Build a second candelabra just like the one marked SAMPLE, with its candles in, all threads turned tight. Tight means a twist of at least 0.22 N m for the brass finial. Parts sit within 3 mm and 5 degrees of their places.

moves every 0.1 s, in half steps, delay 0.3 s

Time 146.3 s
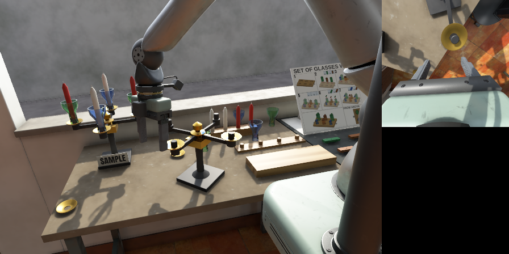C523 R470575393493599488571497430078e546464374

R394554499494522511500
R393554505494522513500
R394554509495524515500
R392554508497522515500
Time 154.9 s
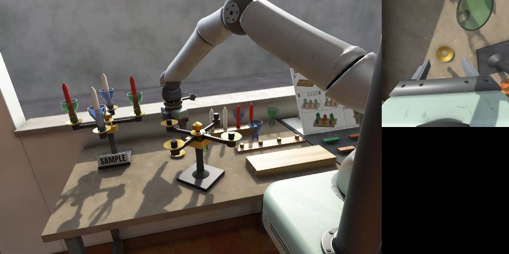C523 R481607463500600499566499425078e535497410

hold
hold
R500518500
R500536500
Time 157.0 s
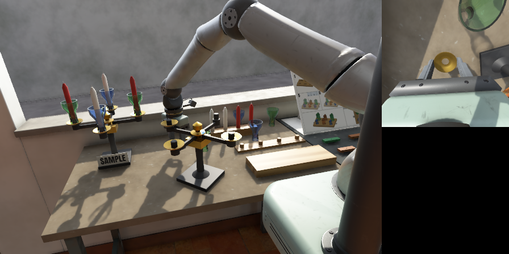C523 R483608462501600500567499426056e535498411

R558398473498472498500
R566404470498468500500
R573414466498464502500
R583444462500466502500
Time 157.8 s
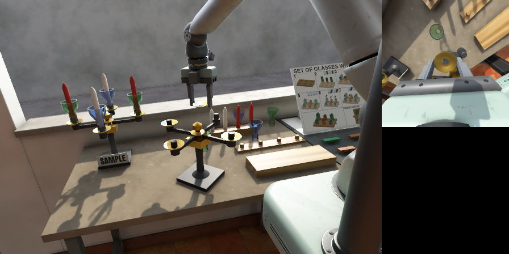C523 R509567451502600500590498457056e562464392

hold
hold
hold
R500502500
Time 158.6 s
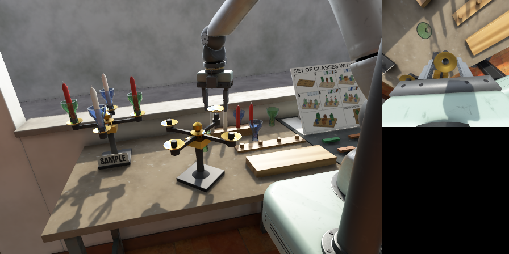C523 R519571446500600499594500467056e567461389

R500512500
R500512500
R500510500
R500510500
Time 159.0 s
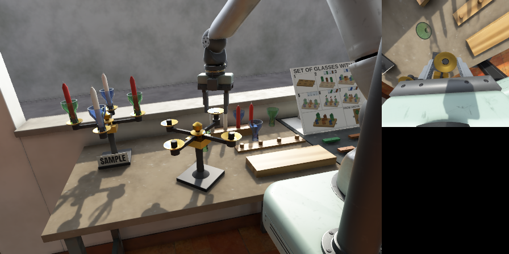C523 R519573447499600499594501467056e567462391

R500512500
R500512500
R500510500
R500510500
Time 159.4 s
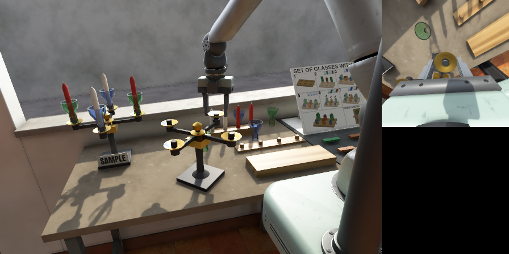C523 R519576447499600499594501467056e566463392

R500508500
hold
hold
R500502500500500500522
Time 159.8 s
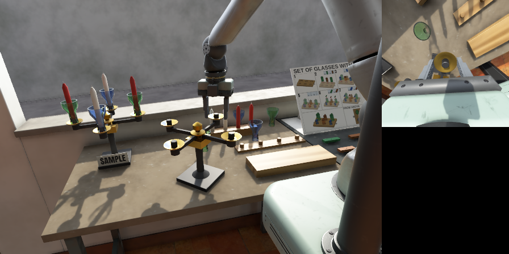C523 R519578447499600499594501467056e566463393

hold
hold
hold
R500492500
R500468500
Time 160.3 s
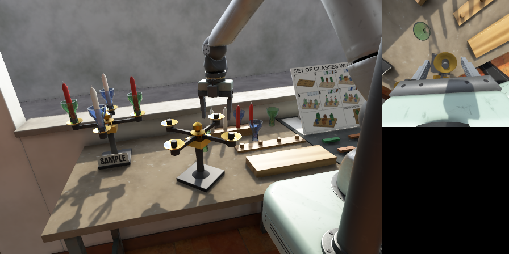C523 R519578447499600499594501467078e566464393

R502444502
R510440508
R519454517498498500500
R536490530498496500500
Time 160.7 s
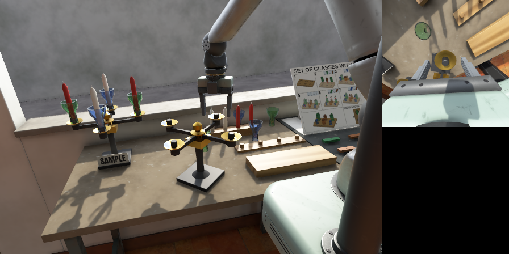C523 R519574447499600499594501467078e566463392

R551524544500494500500
R563550554500490498500
R568560559500486498500
R570560562500480498500
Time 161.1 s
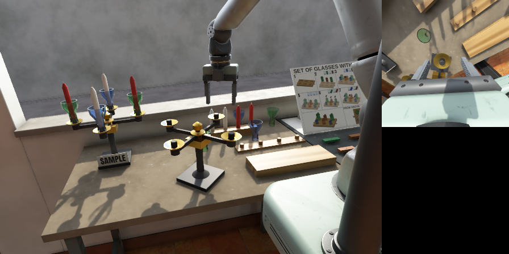C523 R526568452499600498595501469078e570460389

R573556564502476500500
R575552567502476500500
R575548565502478500500
R575546565504480499500e540536552
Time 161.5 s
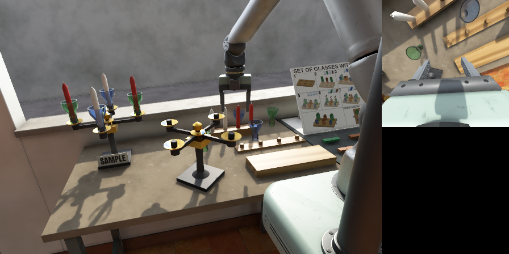C523 R540580465500600498598499481078e573466400

R570542560504484499500
R553538547502490502500
R534530530502494502500
R517516515
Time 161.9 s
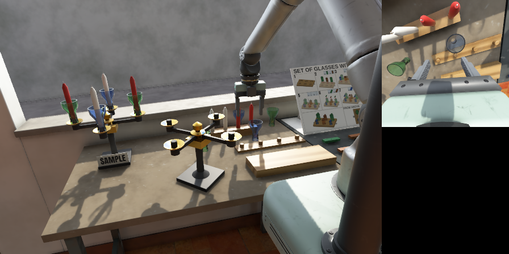C523 R557591479501600499600499497078e580474413

hold
R500500500
hold
R500504498
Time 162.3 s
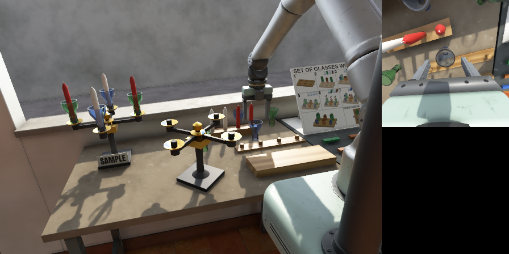C523 R563596485500600500600500502078e585480419

R500524498
R500542500
R500548500
R500540498
R500524498
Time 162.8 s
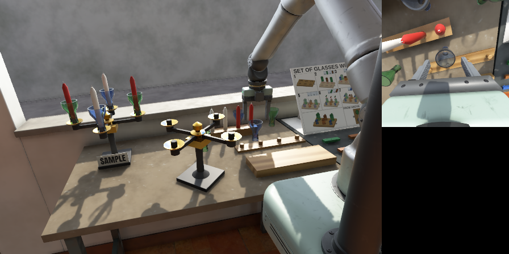C523 R563598485500600500600500501078e584480419

hold
hold
R500500500500500500473
hold
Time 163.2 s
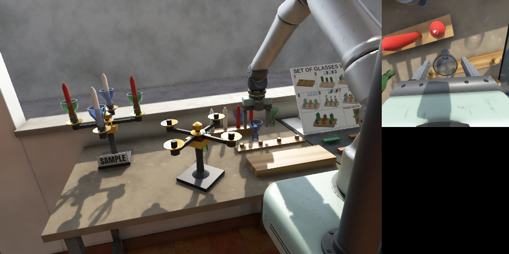C523 R563607485500600500600500501078e584485423

hold
hold
R500494500
R498468500
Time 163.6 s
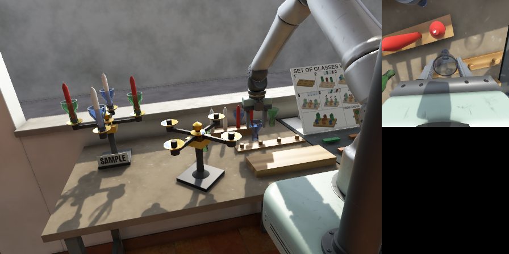C523 R563607485500600500600500501054e584485423

R497438494
R489416476
R479414453
R467426431
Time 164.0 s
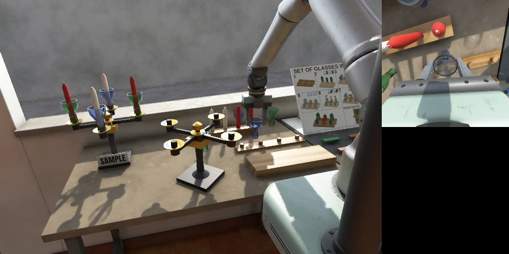C523 R563602485500600500600500501054e584483422

R460442416498500498500
R457452408
R456454406
R458450406
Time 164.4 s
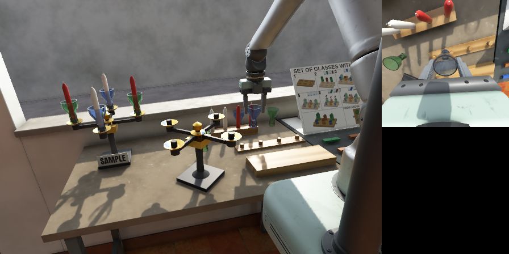C523 R558585473500600501600500501054e583470409

R459448408
R459446410
R459444410500500502500
R457446410
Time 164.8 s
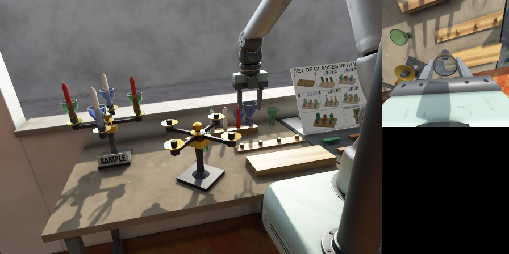C523 R549574452501600500600499501054e581460392

R457448408
R455454409
R452460407
R453470411
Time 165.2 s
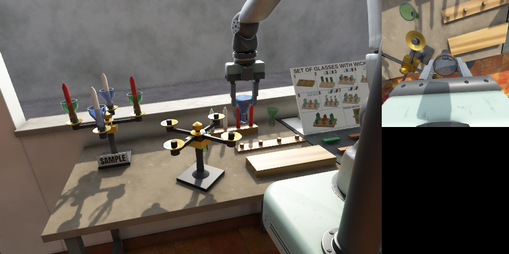C523 R539562432500600501600500501054e581452372

R459484420
R471504444
R482516469
R492512489
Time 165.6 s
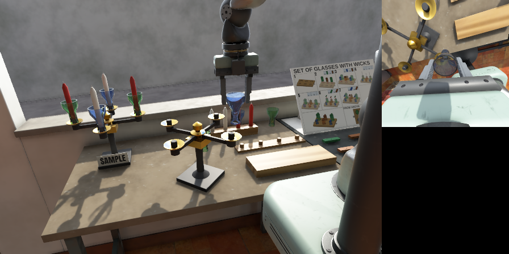C523 R529554412500600501600500501054e584449357

hold
R500500500
hold
hold
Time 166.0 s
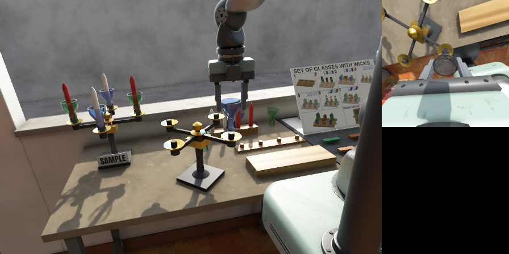C523 R526556406500600500600500501054e584449355

R502504500502500502500
R502508500
R502510500502500502500
R502512500502500502500
R500512498
R500510498
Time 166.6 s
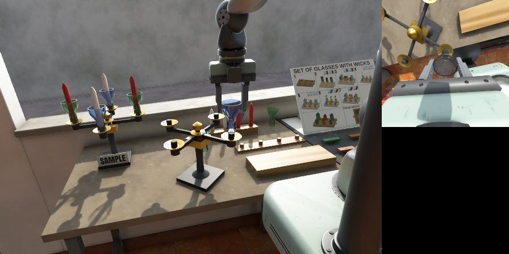C523 R527557406499600502600501501054e584449355

R500510500
R500510500
R500512502
R500512500
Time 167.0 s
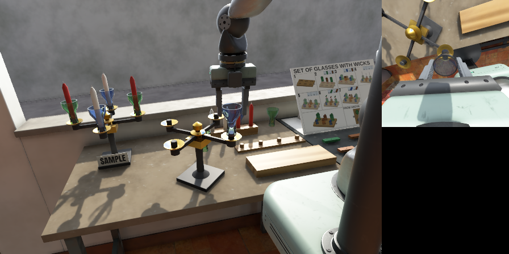C523 R527560406498600502600502501054e583449355

R500510500
R500506500
R500504500
hold
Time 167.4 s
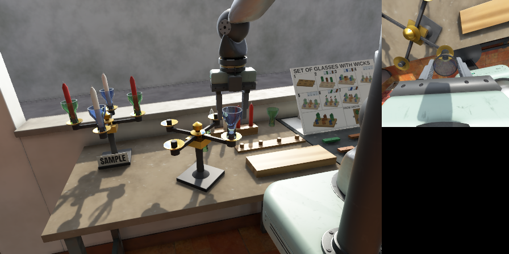C523 R527563406498600502600502501054e583449357

hold
R500500500500500500524
hold
hold
hold
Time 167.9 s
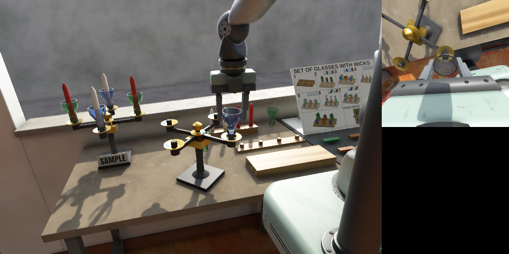C523 R527563406498600503600502501054e582449358

R500494500
R500464500
R501436504
R508422513
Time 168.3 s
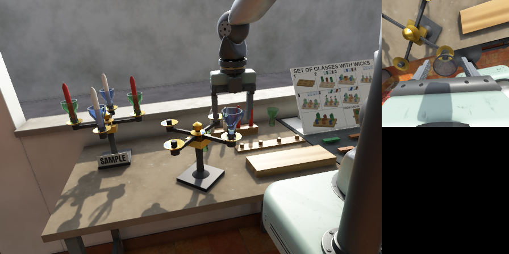C523 R527563406498600502600502501078e582449358

R518430529
R532466553500504500500
R544508575500506500500
R553536590500508500500
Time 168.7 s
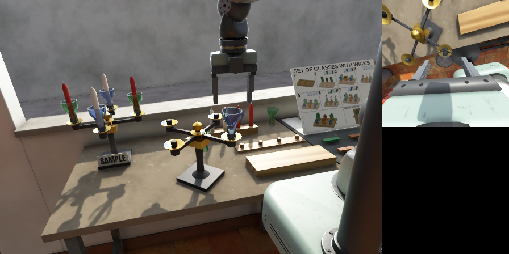C523 R528549408498600503600502502078e586449351

R557550591502510498500
R558552593504512499500
R558548595506514499500
R560544597506514499500
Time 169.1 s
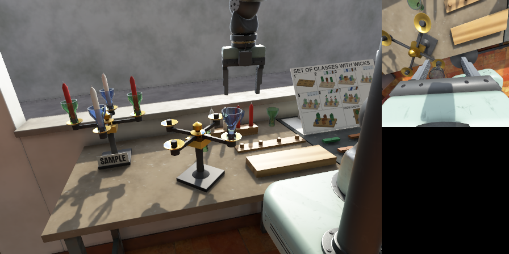C523 R538552425498600503600502496078e585449356

R561542599508516499500
R563540598508518499500
R561538601508518499500
R561536601508516499500
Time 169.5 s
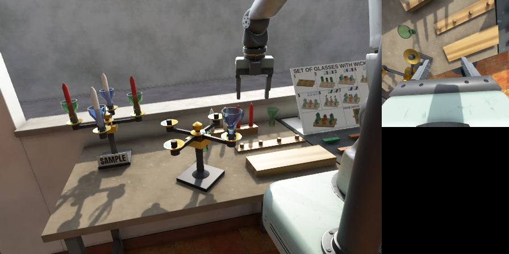C523 R551562446499600506599501486078e583452373

R559536601508516497500
R559536601508518497500
R557538601508518499500e514544575
R557538601506516499500
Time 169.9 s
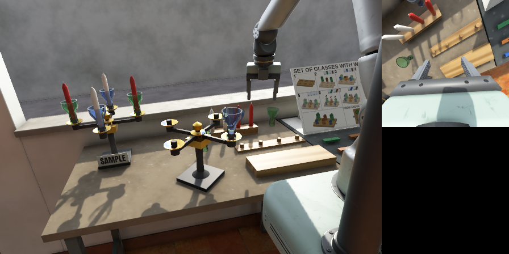C523 R565571468502599511596501473078e583458389

R555540602506514497500
R549544601506512497500
R549548601506512497500
R547550601506510497500
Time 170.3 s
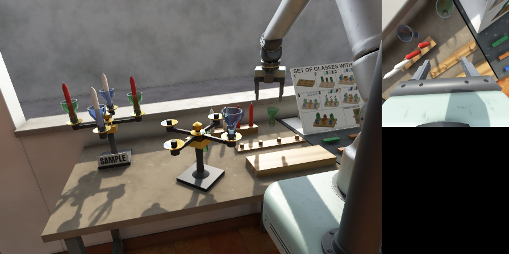C523 R577579490505599514592501461078e586468406

R541550592504508497500
R532544573504508499500
R522536551
R509518525502502500500
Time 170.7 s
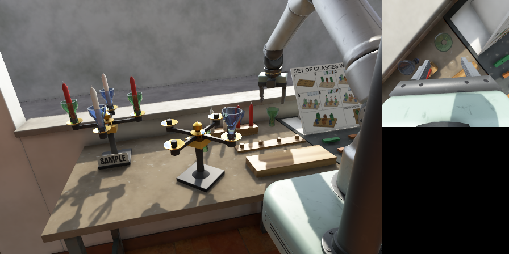C523 R588590512509598516589500454078e587484423

hold
hold
hold
R498522500
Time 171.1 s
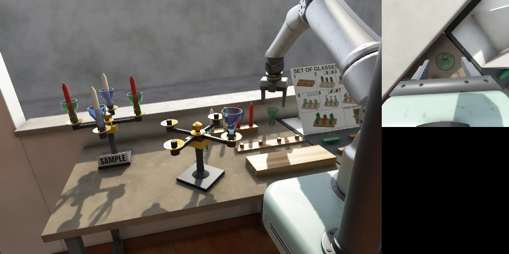C523 R592596521509598517587500451078e589496431

R498542500
R498550500
R500542500
R500524500
